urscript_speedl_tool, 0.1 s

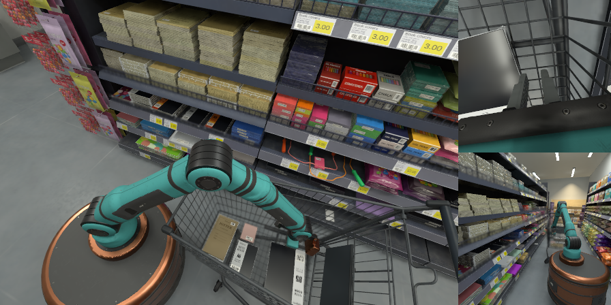R 344 1092 336, 1 100 3, 28 -3 96, 22. Base. Camera 1497, 3 76 64, 100 -4 0

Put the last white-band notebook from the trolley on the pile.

speedl(in_tool([-0.002, -0.003, -0.004, 0.02, -0.01, 0.00]), a=5)
rq_move(203)
set_base([0.000, 0.000, 0.00])
